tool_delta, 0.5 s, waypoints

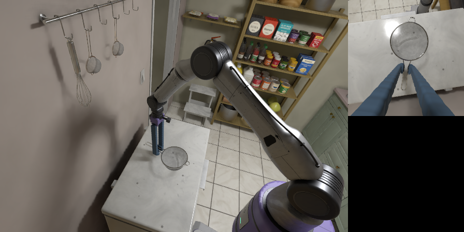R 8 1026 804, 8 100 -5, -52 0 -86, 21. Camera 1112, 8 66 75, 99 -12 0

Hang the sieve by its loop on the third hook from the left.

R507513322498493496479
